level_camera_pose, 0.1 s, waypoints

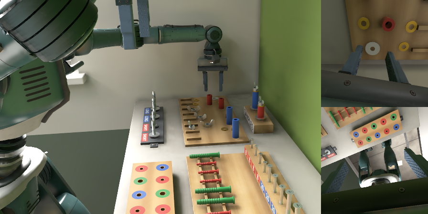R -50 104 650, 0 100 0, -18 0 -98, 110. L 175 427 1290, 0 100 -1, -97 0 22, 46. Base. Camera 1333, -3 36 93, 100 7 0
R488526413500600500482500402110 L544607572500600499403500522046 B500500500

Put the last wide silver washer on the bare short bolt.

L545610574501600500402501517046
